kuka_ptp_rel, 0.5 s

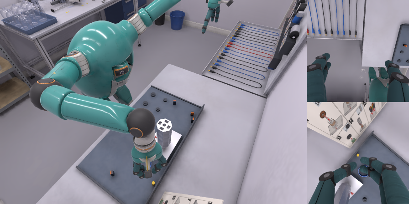R joints 135 77 -107 71 -74 83 -25, 618 -408 144, 15 -10 -98, -73 -68 -5, 7, tips 0 -11 142, 12 14 144, -12 11 144. L joints 146 84 -88 81 -66 115 -58, 485 348 301, 0 0 -100, 0 -100 0, 126, tips 0 75 145, 12 -74 147, -12 -74 147. Torso joints 394. Base. Camera 748 -564 728, -38 54 -76, 83 55 -2

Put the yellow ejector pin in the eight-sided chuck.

R: PTP_REL {A1 -9.28, A2 3.92, A3 2.33, A4 6.98, A5 -1.29, A6 -12.19, A7 -24.90}
R: GRIP(19.1)
